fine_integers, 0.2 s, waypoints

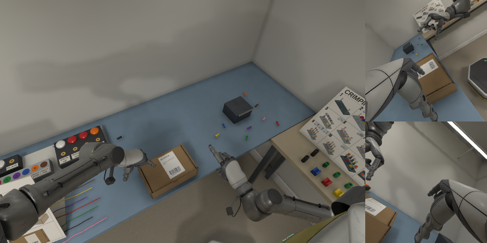R 456 -138 164, 84 -3 -54, 54 -2 84, 73, tips 9 -10 133, 16 112 134, 7 47 80, -11 43 71. L 573 141 144, -7 0 -100, -1 100 1, 74, tips 9 10 133, 17 -112 134, 7 -47 80, -11 -44 71. Base. Camera 194 191 927, 52 -33 -79, -53 -85 2
45565,-13797,16433,16409,15841,8613,7308,877,-992,13307,1621,11209,13428,662,4663,8035,-1082,4303,7115,57259,14099,14444,229,-30702,-69,7356,870,1041,13292,1660,-11193,13439,686,-4678,8011,-1091,-4383,7090,0,0,0

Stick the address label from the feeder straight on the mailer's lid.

done
